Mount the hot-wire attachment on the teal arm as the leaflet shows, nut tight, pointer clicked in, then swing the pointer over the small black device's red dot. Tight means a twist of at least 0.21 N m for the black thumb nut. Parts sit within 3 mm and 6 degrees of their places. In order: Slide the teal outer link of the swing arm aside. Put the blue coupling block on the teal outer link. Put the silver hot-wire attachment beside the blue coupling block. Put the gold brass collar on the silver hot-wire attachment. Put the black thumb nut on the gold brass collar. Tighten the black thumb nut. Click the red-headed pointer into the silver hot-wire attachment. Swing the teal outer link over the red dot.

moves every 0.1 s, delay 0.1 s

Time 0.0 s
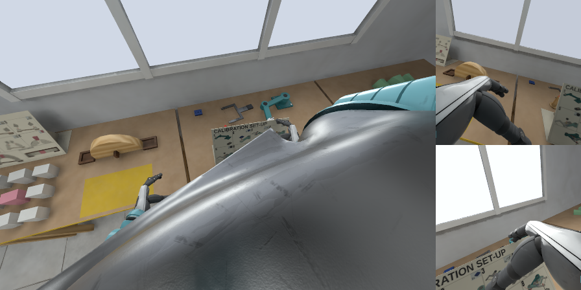C563 R565643343437558551556488582096t515488623i521606624m504606625e596581240 L449649280560564548568491427096t515512623i521394624m504394625e433598169 E464563

hold
L497490499500501500500
L492474498500503500500
L484463496501505500500
L476459494501507500500
L470458492501509500500
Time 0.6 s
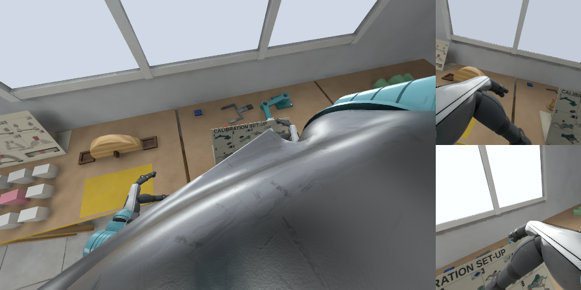C563 R565643343436558551556488582096t515488623i521606624m504606625e596581240 L444637278562564545564491424096t515512623i521394624m504394625e426595167 E464563

L467460492501511500500
L466463491501512500500
L465466489502512499500
L468470488502510499500
L471478489501506499500
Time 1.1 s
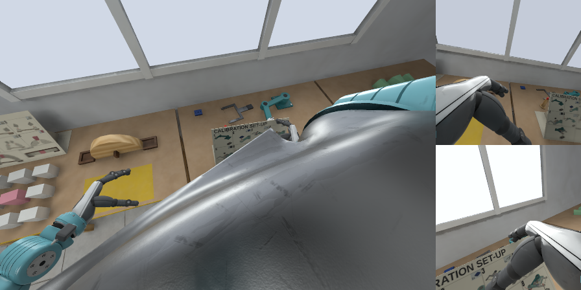C563 R565643343436558551556488582096t515488623i521606624m504606625e597581240 L427618273570563533548493412096t515512623i521394624m504394625e395570167 E464563

L475484490501505499500
L477486490501505499500
L474485486502505499500
L469485480502506499500
L463487476503507499500e503484488
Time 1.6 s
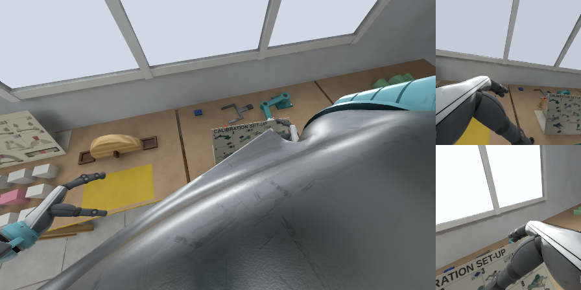C563 R565643343436558551556488582096t515488623i521606624m504606625e596581240 L413609266573562528540495408096t515512623i521394624m504394625e387551165 E464563

L460490475503508498500
L457494474503508498500
L455497475503509498500
L454502476502510498500
L453506478501511499500
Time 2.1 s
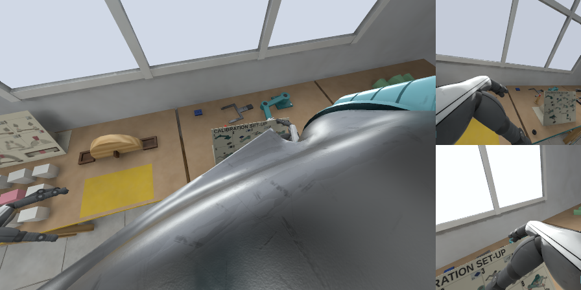C563 R565643343436558551556488582096t515488623i521606624m504606625e596581240 L391605253578559520526499403096t515512623i521394624m504394625e388547162 E464563

L457507480501510499500
L463508484500509499500
L475506489499507500500
L489504496499504500500
hold
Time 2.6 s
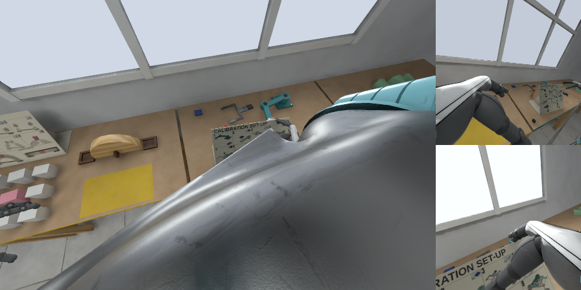C563 R565643343437558551556488582096t515488623i521606624m504606625e596581240 L373608243581557510511500401096t515512623i521394624m504394625e388561172 E464563

hold
hold
B500499499
B501492489
B502480472
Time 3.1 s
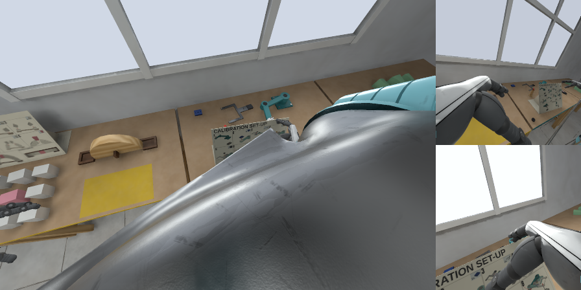C563 R565643343437558551556488582096t515488623i521606624m504606625e596581240 L373608244582557509511500401096t515512623i521394624m504394625e387562173 E464563

B502468455
L504498504 B502461445
B502461445
B502467453
B501478468
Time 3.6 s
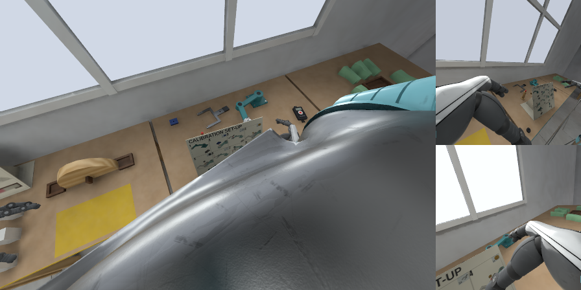C563 R565643343436558551556489582096t515488623i521606624m504606625e594581239 L373608243581557508511500401096t515512623i521394624m504394625e386562168 E464563

B500490485
B502492487
B506484473
B509472455
B510464445
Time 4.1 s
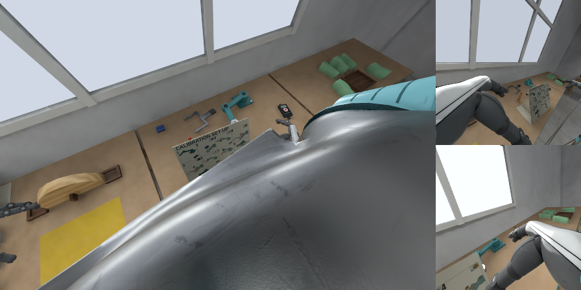C563 R566642344437558551556488582096t515488623i521606624m504606625e597581242 L373609244582557509511500401096t515512623i521394624m504394625e389562172 E464563

B510463444
B509469453
B506480469
B503492486
B504493486
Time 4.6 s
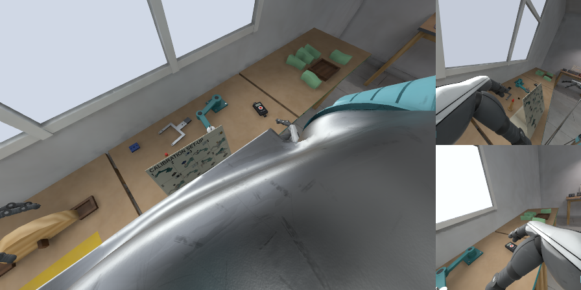C563 R565643343436558551556489582096t515488623i521606624m504606625e596581239 L373608243581557508511500401096t515512623i521394624m504394625e386562171 E464563

B509484472
B515473455
B518466445
B518465444
B515471453
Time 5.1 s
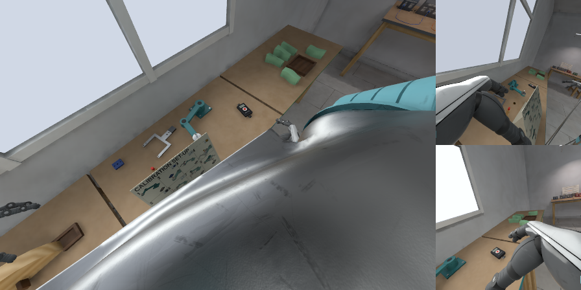C563 R565643343437558551556489582096t515488623i521606624m504606625e595581239 L373608243581557509511500401096t515512623i521394624m504394625e387562167 E464563

B510481469
B505492486
B505494486
B512487472
B520478455
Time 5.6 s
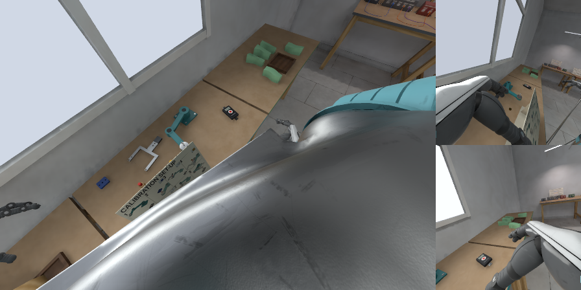C563 R565642344437558551556488582096t515488623i521606624m504606625e597581242 L373608244582557509511500401096t515512623i521394624m504394625e388562175 E464563

B525472445
B525471444
B521475452
B514484467
B506494486
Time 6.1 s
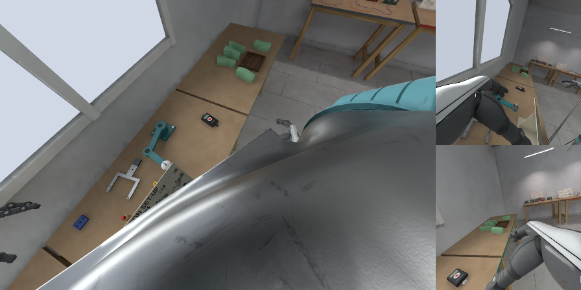C563 R565643343436558551556489582096t515488623i521606624m504606625e596581239 L373608243581557508510499401096t515512623i521394624m504394625e387562172 E464563

hold
hold
hold
hold
hold
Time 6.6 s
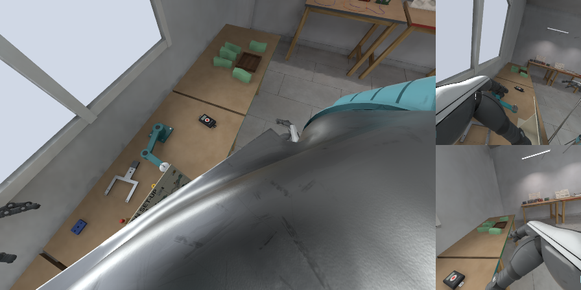C563 R565643343437558551556488582096t515488623i521606624m504606625e596581240 L373608244581557509511500401096t515512623i521394624m504394625e387562173 E464563

hold
hold
hold
R500502500 L500502500
R500506500e499507499 L500506501e502510500
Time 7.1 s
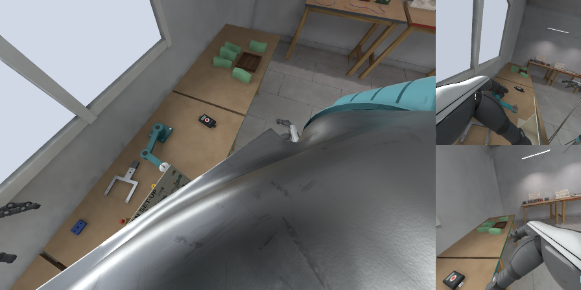C563 R565643343437558551556488582096t515488623i521606624m504606625e596581240 L373608244581557509511500401096t515512623i521394624m504394625e387562173 E464563

R500510500e498512498 L500510500e503518500
R500514500e497517498 L501515500e503522500
R500518500e498519499 L500518500e502523500
R500522500e499522500 L500522500e502527501
R500525500e500523502 L500525500e503530502
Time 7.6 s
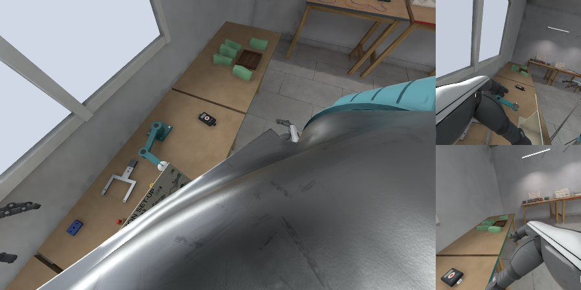C563 R565643343437558551556488582096t515488623i521606624m504606625e596580239 L373608244581557509511500401096t515512623i521394624m504394625e388563173 E464563

R500527500e501522504 L500527500e503530503
R500526500e501522504 L500526500e502528503
R500523500e500521501 L500523500e501525501
R500521500e499521500 L500521500e501524500
R500521500e499521500 L500521500e501524501
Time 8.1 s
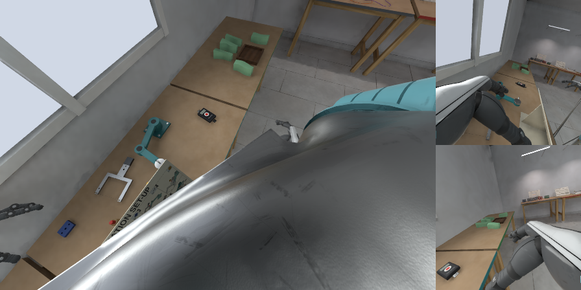C563 R566645342436558551556488582096t515488623i521606624m504606625e596580240 L373610243581557509511500401096t515512623i521394624m504394625e390567174 E464563

R501521500e499520500 L500521500e501524501
R500520500e499520500 L500520500e501523500
R500521500e500520501 L500521500e501523500
R500521500e500520500 L500521500e500523500
R500522500e500521501 L500522500e501524501
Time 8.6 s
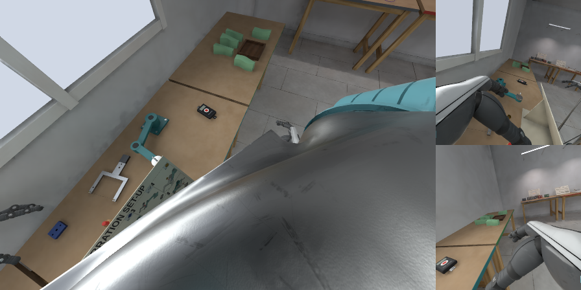C563 R566645342437558551556488582096t515488623i521606624m504606625e597580240 L374610242581557509511500401096t515512623i521394624m504394625e391568173 E464563

R500521500e500520501 L500521500e501524501
R500521500e500519501 L500520500e501523501
R500520500e500519501 L500520500e500522500
R500520500e499520500 L500520500e500522500
R500521500e500520501 L500522500e500524501
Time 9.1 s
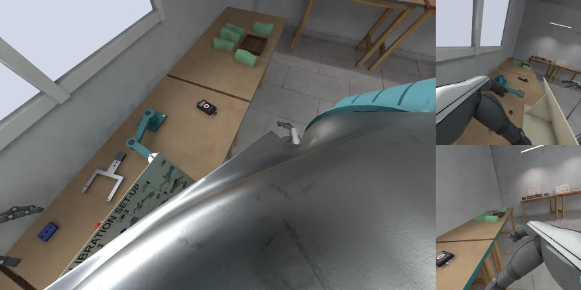C563 R567645341436558551556489582096t515488623i521606624m504606625e597579239 L374610241581557509511500401096t515512623i521394624m504394625e392569172 E464563

R500521500e500519501 L500521500e501524500
R500521500e500519501 L500522500e501524501
R500521500e500519502 L500522500e500523501
R500521500e500519501 L500520500e500522500
R500522500e500519502 L500521501e500523500
